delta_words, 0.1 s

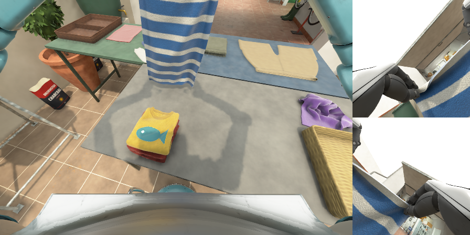R 139 -16 535, -14 47 87, -8 -88 46, 0, tips 14 39 126, 22 54 127, 4 51 126. L -102 -15 534, 12 46 88, -5 89 -46, 0, tips 16 -36 125, 22 -51 126, 6 -49 125. Base. Head 0 56. Camera 1330, 0 83 56, 100 0 0

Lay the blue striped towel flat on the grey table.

R right 6 near 1 tipaway 0t507543477i496471485m501485491 L right 6 up 1 near 1 tipleft 1t504459478i496528486m499511494 B489457460 E500499
